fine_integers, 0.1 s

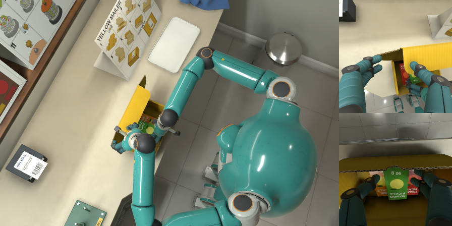R 438 8 867, 16 1 -99, 0 100 1, 71, tips 0 -43 146, 12 48 148, -12 41 146. L 540 131 1044, 46 -18 -87, -20 -97 10, 61, tips 0 41 146, 12 -37 146, -12 -37 146. Base. Camera 337 452 2390, 5 -34 -94, -92 -37 9
43770,838,86736,-57,29772,191,7072,0,-4338,14623,1152,4802,14821,-1151,4087,14649,54013,13077,104439,28896,-2599,7434,6086,0,4066,14571,1151,-3729,14644,-1152,-3731,14649,0,0,0

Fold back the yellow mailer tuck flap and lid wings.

43497,113,91278,199,29804,182,6832,0,-4237,14521,1152,4380,14667,-1152,4145,14647,54066,13224,104239,28991,-2512,7437,5632,0,3557,14570,1151,-3782,14652,-1152,-3769,14653,-20,-2,-1
